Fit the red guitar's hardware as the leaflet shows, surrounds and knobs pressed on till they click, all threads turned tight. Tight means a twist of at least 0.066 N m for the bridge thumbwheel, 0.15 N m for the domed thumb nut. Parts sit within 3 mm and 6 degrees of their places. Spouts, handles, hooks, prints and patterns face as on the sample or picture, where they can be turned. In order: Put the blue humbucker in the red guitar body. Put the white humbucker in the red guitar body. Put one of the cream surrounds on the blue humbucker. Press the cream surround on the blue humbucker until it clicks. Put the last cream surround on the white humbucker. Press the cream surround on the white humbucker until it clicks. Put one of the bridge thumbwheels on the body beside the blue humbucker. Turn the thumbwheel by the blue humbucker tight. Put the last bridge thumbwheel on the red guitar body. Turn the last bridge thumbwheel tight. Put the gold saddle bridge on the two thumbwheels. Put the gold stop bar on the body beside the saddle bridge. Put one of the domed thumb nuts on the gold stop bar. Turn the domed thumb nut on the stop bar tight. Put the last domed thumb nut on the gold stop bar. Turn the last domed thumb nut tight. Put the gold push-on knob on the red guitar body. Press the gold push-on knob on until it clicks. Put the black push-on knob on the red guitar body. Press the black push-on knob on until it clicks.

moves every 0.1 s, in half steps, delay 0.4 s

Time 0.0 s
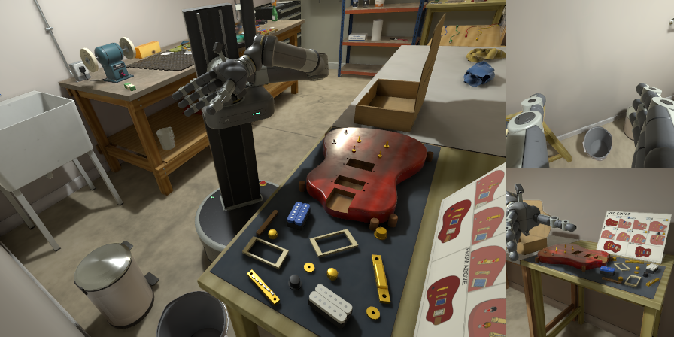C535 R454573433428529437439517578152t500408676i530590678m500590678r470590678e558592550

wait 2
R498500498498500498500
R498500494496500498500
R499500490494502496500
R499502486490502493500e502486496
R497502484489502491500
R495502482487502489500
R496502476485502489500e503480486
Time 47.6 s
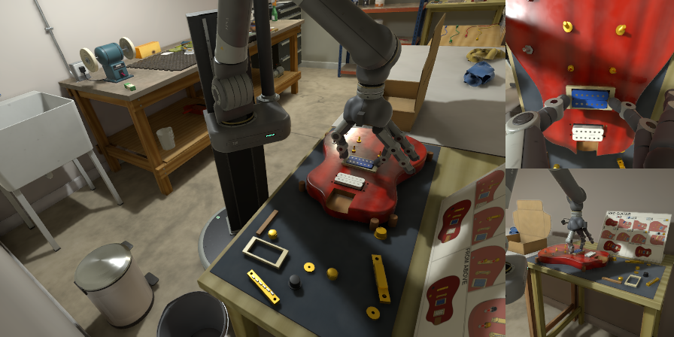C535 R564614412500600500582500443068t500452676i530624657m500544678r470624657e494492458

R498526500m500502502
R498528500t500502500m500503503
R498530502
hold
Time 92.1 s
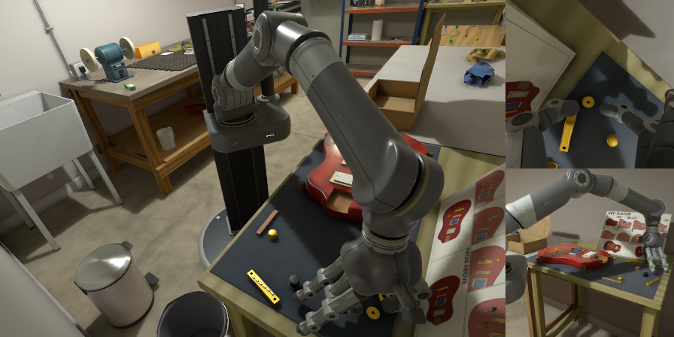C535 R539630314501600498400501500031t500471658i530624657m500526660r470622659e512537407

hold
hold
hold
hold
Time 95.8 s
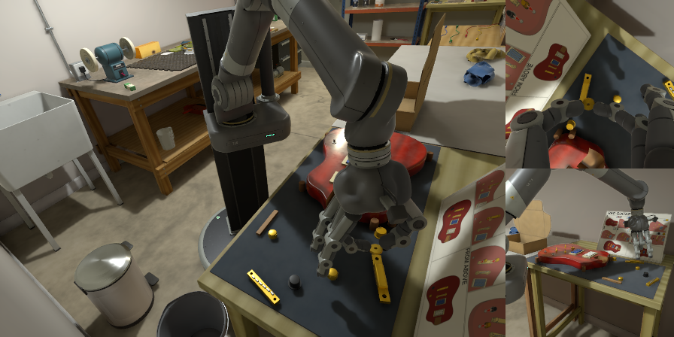C535 R544607339513597480401514502013t500479659i530595676m500515660r470599674e504503439

R519502599502502498500
R519502597502504500500
R521500597504504502500
R521500597506502504500
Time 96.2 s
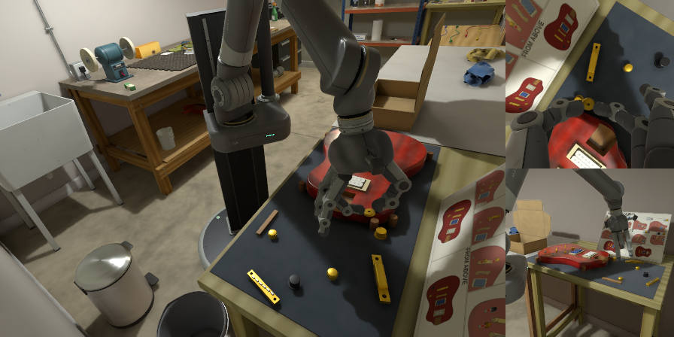C535 R548607358516596475402517504013t500479659i530595676m500515660r470595676e499494455

R521500597508502506500
R521500597510504506500
R522500595510504506500
R522500595512504509500
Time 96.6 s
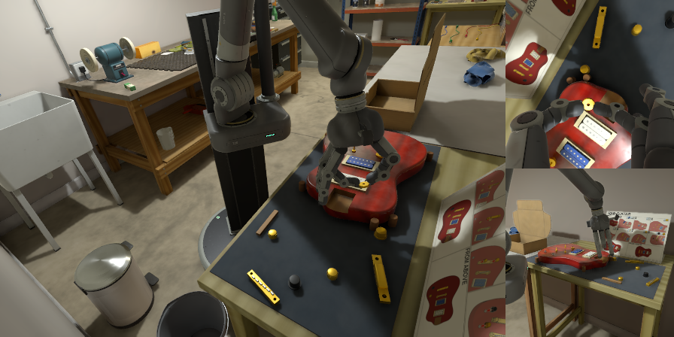C535 R553607380515596476402517506013t500479659i530595676m500515660r470594676e494489467

R521502597516504511500
R524502595518502511500
R524504593519502513500
R520514581517504513500
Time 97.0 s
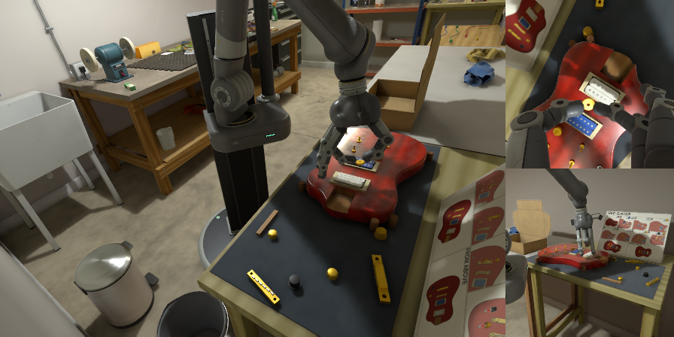C535 R557607402510598482401512510013t500479659i530595676m500515660r470594676e490488473

R515528557516502511500
R508530532512500507500
R503516512
hold
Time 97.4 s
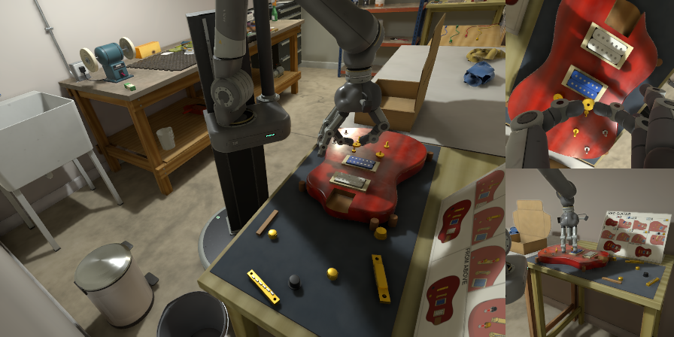C535 R562608423501600494401501514013t500479659i530595676m500515660r470594676e492488475

hold
hold
hold
R500500500
